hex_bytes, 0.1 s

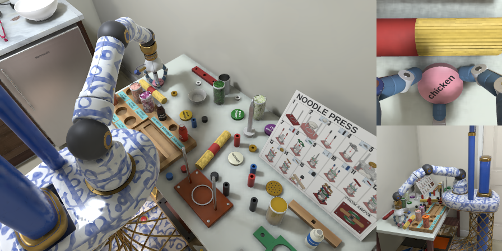R -242 864 1013, 1 100 1, -17 -1 98, 50, tips 0 -32 146, 30 17 146, -28 17 146. Base. Camera 878, -8 77 64, 99 10 0

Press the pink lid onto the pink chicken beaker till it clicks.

8087F7789800800800C06800800800800800800800800800800800800
